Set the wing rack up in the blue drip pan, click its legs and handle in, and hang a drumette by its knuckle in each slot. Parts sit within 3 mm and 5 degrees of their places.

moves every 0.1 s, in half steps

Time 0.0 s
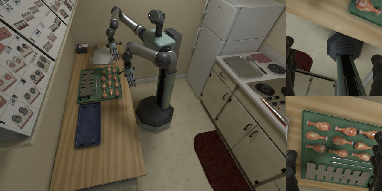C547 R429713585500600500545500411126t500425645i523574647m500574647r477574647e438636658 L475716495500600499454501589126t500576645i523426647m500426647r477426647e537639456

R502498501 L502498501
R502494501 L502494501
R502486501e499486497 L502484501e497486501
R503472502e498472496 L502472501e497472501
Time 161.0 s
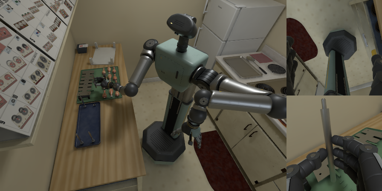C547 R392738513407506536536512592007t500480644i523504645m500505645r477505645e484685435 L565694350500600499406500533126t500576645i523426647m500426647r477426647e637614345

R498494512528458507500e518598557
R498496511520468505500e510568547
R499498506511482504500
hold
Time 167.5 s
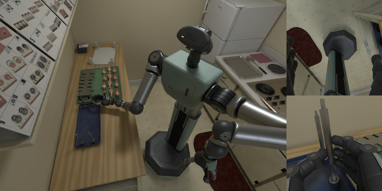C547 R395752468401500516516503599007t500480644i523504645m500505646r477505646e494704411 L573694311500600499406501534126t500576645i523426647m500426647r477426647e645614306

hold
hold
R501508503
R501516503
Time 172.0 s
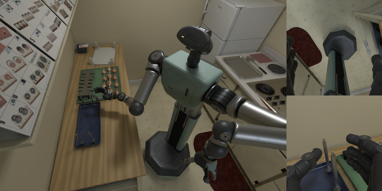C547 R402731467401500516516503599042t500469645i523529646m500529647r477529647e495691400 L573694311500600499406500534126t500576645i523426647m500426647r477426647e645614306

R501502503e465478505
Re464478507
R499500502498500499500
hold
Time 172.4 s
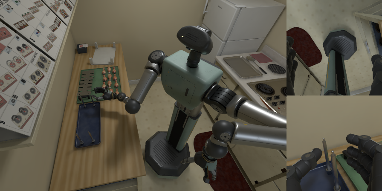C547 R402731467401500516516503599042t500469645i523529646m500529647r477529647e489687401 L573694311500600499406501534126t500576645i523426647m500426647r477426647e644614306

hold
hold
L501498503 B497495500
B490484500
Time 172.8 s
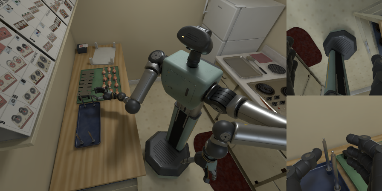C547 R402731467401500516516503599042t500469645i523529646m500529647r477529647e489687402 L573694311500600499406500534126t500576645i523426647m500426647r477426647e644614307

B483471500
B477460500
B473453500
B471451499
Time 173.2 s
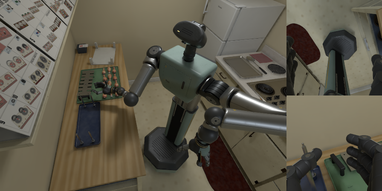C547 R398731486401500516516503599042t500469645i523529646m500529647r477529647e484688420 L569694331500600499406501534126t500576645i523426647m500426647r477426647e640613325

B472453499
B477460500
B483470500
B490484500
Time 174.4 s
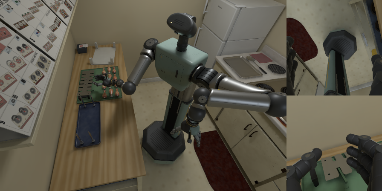C547 R394731508401500516516503599042t500469645i523529646m500529647r477529647e481687441 L564693352500600499406501534126t500576645i523426647m500426647r477426647e636614346

hold
hold
R499500502492506502500e509496492
R496504500480512502500e517486482
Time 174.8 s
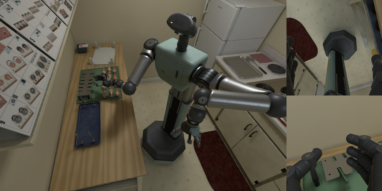C547 R394731507402500518518505598042t500469645i523529646m500529647r477529647e481687441 L565694351500600499406501534126t500576645i523426647m500426647r477426647e636614346

R491508495465522505500
R487508490454530508500
R486510488447534509500
R485512489445536508500
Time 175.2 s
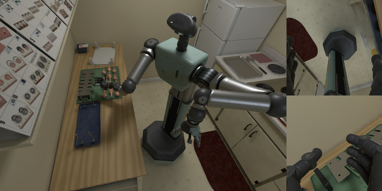C547 R392733505407504536535537586042t500469645i523529646m500529647r477529647e480676436 L565694351500600499406500534126t500576645i523426647m500426647r477426647e636614346

R483510490442536508500
R483510490442538508500
R484510491443538507500
R483510490443536507500
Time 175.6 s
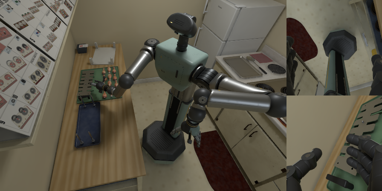C547 R388735503418518555550569552042t500469645i523529646m500529647r477529647e477662433 L565694351500600499406500534126t500576645i523426647m500426647r477426647e636614346

R481510489443536507500
R482510492442538504500
R482510492443538502500
R480510491443538502500
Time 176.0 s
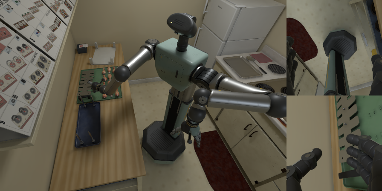C547 R384738501434541563555584503042t500469645i523529646m500529647r477529647e471648435 L565694351500600499406500534126t500576645i523426647m500426647r477426647e636614346

R480510491443536502500e462438531
R478510490443536499500e466446531
R478512490442538497500e467456534
R476512489441538494500e460464542
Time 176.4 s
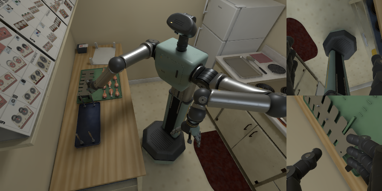C547 R380741498450566556548575455042t500469645i523529646m500529647r477529647e464636442 L565694351500600499406500534126t500576645i523426647m500426647r477426647e637614346

R474514490441536489500e451472553
R472514489442536485500e444478565
R471516490444534482500e435490581
R468518488444532477500e429508595
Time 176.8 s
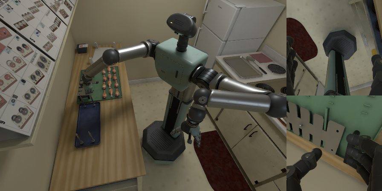C547 R374745495469589533537543418042t500469645i523529646m500529647r477529647e453631455 L565694351500600499406500534126t500576645i523426647m500426647r477426647e637614346

R464520486447528472500e424524616
R464522486454522467500e427548631
R468518491466516471500e442562626
R476512493477508480500e462560603
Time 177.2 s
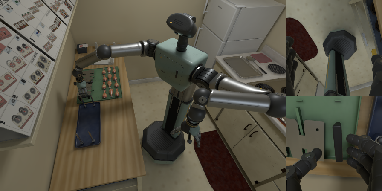C547 R367749492494600505526507404042t500469645i523529646m500529647r477529647e439639480 L564694352500600499406500534126t500576645i523426647m500426647r477426647e637614346

R488506498488504489500e480544567
Re490522529
hold
hold
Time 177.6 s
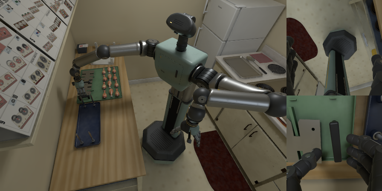C547 R365750491499600501525501403042t500469645i523529646m500529647r477529647e437644488 L564694352500600499406501534126t500576645i523426647m500426647r477426647e637614346

hold
hold
hold
R503498502
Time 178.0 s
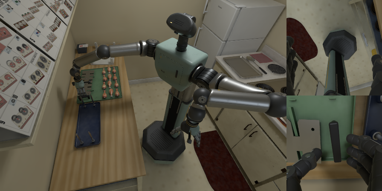C547 R365751491499600500525501403042t500469645i523529646m500529647r477529647e437644488 L564694352500600499406501534126t500576645i523426647m500426647r477426647e636614346

hold
hold
R503510499499498502500
R504524498e500538500
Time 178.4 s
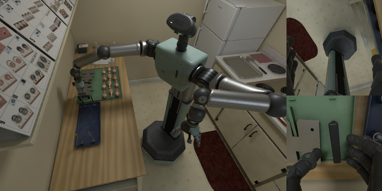C547 R366752491499600500526500403042t500469645i523529646m500529647r477529647e437645488 L565694352500600499406501534126t500576645i523426647m500426647r477426647e636614346

R504542498499496502500e502560504
R504554498501496503500e501568505
R503546499e502556513
R503530499e502540517
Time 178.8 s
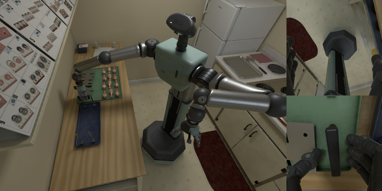C547 R366763490498600500528501404042t500469645i523529646m500529647r477529647e437657488 L564694352500600499406501534126t500576645i523426647m500426647r477426647e637614346

R503512502e500520512
hold
hold
hold
hold
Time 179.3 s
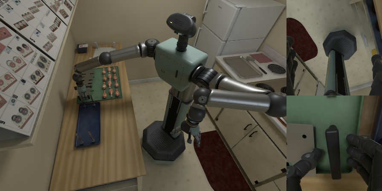C547 R366764490498600500528501404042t500469645i523529646m500529647r477529647e437659490 L564694352500600499406501534126t500576645i523426647m500426647r477426647e637614346

hold
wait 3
Rt500504500i500497500m500496500r500497500
Rt500505500i500495500m500495500r500495500
R504498500t500505500m500495500
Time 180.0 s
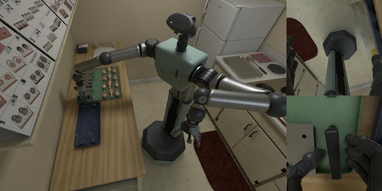C547 R366764490498600500528501404035t500472645i523526646m500526647r477526647e437659489 L564694352500600499406501534126t500576645i523426647m500426647r477426647e636614346

Rt500505500i500495500m500495500r500495500
Rt500505500i500496500m500495500r500495500
Rt500505500i500496500m500495500r500495500
Rt500505500i500496500m500495500r500495500
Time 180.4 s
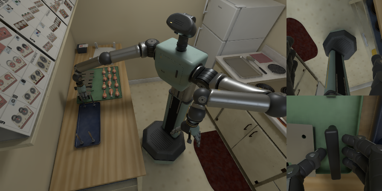C547 R366764490498600500528501404025t500478645i523521646m500520647r477520647e437659489 L564694352500600499406501534126t500576645i523426647m500426647r477426647e636614346

Rt500505500i500496500m500495500r500495500
Rt500505500i500496500m500495500r500495500
Rt500505500i500496500m500495500r500495500
Rt500501500i500496500m500498500r500495500
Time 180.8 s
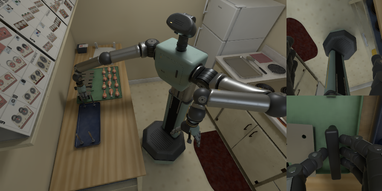C547 R366764490498600500528501404017t500481646i523517646m500516647r477516647e437659489 L564694352500600499406501534126t500576645i523426647m500426647r477426647e636614346

Ri500496501m500500499r500501500
Rt500500499i500498500r500501499
Rt500510496i500497498m500495498r500495498
Rt500518493i500493497m500490498r500490497
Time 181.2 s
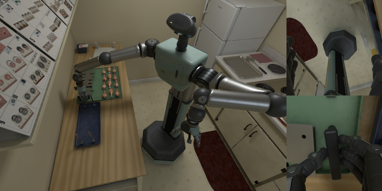C547 R366764490498600500528501404016t500482645i523515646m500515646r477516646e437659489 L564694352500600499406501534126t500576645i523426647m500426647r477426647e636614346

Rt500523490i500490496m500487496r500487496
hold
hold
hold
hold
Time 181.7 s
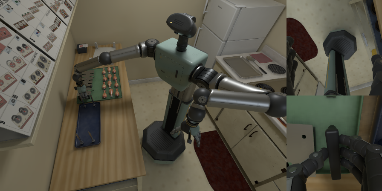C547 R366764490498600500528501404014t500483645i523515646m500515647r477515647e437659489 L564694352500600499406501534126t500576645i523426647m500426647r477426647e636614346

R502482501
R503464499500496500500e501486491
R505448496500486500500e502476480
R508442491500474500500
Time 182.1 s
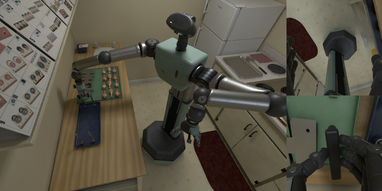C547 R366756489498600500535501406014t500483645i523515646m500515647r477515647e437655486 L564694352500600499406501534126t500576645i523426647m500426647r477426647e636614346

R510462483500458500500
R510488478498444499500
R511502476498436499500
R508502477500436500500
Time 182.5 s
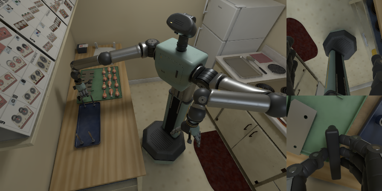C547 R368753484498600499570501429014t500483645i523515646m500515647r477515647e438654482 L564694352500600499406501534126t500576645i523426647m500426647r477426647e636614346

R509502475500434500500
R511502476500434500500
R511502476500436500500
R509500475500436500500
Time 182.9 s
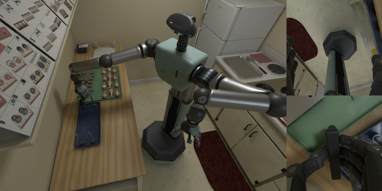C547 R369754478499600499595501470014t500483645i523515646m500515647r477515647e440657479 L564694352500600499406501534126t500576645i523426647m500426647r477426647e637614346

R510502478500438500500
R510502478500442500500
R509506484500456500500
R510510487498472499500i500488496r500492497
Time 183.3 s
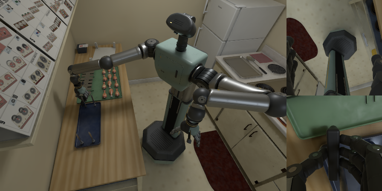C547 R370756474499600500600501508014t500482645i523516647m500514646r477513646e441660478 L564694352500600499406501534126t500576645i523426647m500426647r477426647e636614346

R510506494500486500500
R510500499500496500500
hold
hold
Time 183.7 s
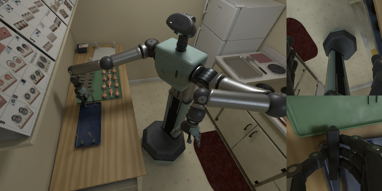C547 R370756474499600500599501511014t500482645i523516647m500514646r477513646e441660478 L564694352500600499406501534126t500576645i523426647m500426647r477426647e637614346

B500499500
B497495500
B492486500
B486476500
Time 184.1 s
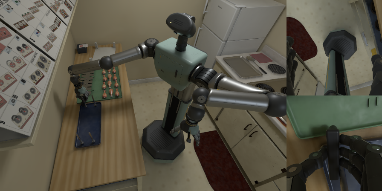C547 R370756476499600500599501512014t500482645i523515647m500514646r477513646e440661480 L564694354500600500406500534126t500576645i523426647m500426647r477426647e636614349

B480467501
B475458501
R501500510 B471451501
B469447501
